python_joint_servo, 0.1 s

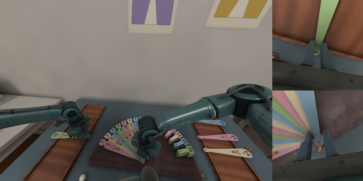R joints 91 14 -111 117 -99 71 -50, 304 -7 54, 0 0 -100, -42 -91 0, 25. L joints 86 73 -110 115 78 -69 139, 370 335 29, 0 0 -100, 100 7 0, 14. Torso joints 388. Base. Camera 117 10 535, 82 10 -56, 11 -99 0
right.servo_j([1.588, 0.247, -1.938, 2.046, -1.729, 1.239, -0.880])
right.gripper.move(0.025)
left.servo_j([1.498, 1.266, -1.921, 2.013, 1.362, -1.204, 2.434])
left.gripper.move(0.014)
torso.move(0.388)
base.move(0.000, 0.000, 0.000)

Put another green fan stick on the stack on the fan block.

right.servo_j([1.604, 0.252, -1.921, 2.056, -1.707, 1.251, -0.882])
left.servo_j([1.497, 1.265, -1.922, 2.011, 1.360, -1.201, 2.435])
left.gripper.move(0.000)
